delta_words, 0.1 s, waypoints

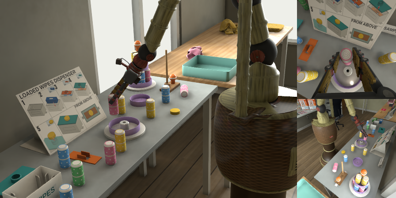R -199 724 1717, -61 79 7, 11 0 99, 38. Camera 901, -2 39 92, 100 5 0

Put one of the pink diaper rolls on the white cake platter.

R left 4 down 29 near 4 tipaway 0 close 3
